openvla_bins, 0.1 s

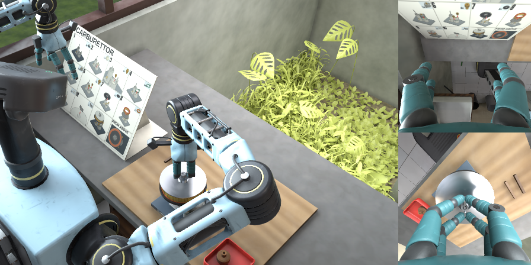R -43 107 1173, -4 73 69, -10 -69 72, 0, tips 19 -7 131, 19 8 131, -19 8 131, -19 -7 131. L -426 -192 1306, -4 72 69, 73 49 -48, 112, tips 19 66 131, 19 -66 131, -19 -66 131, -19 66 131. Base. Camera 1054, 4 -72 -69

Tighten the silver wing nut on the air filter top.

128 128 128 128 128 128 10 128 126 128 128 130 128 128 130 128 128 126 128 128 128 128 128 128 128 255 128 128 128 128 128 128 128 128 128 128 128 128 128 128 128
